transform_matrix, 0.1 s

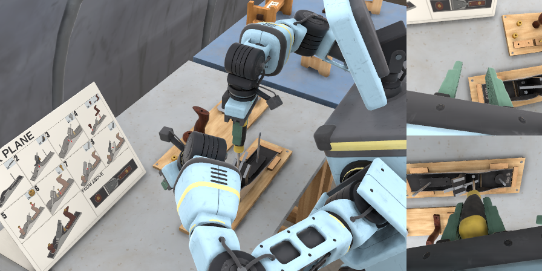R 397 119 232, 1 1 -100, -18 98 1, 29. L 474 290 181, 53 -20 -82, -34 -94 1, 38. Base. Camera -51 990 1025, 42 -65 -63, -84 -54 0
right matrix: -0.984 -0.179 0.006 0.397 -0.179 0.984 0.011 0.119 -0.008 0.010 -1.000 0.232; gripper: 0.029
left matrix: 0.773 -0.344 0.533 0.474 -0.280 -0.939 -0.200 0.290 0.569 0.005 -0.822 0.181; gripper: 0.038
base: 0.000 0.000 0.000

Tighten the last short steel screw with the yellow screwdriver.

right matrix: -0.908 -0.418 0.004 0.395 -0.418 0.908 0.016 0.118 -0.010 0.012 -1.000 0.219; gripper: 0.000
left matrix: 0.773 -0.345 0.532 0.474 -0.280 -0.939 -0.201 0.290 0.569 0.006 -0.822 0.180
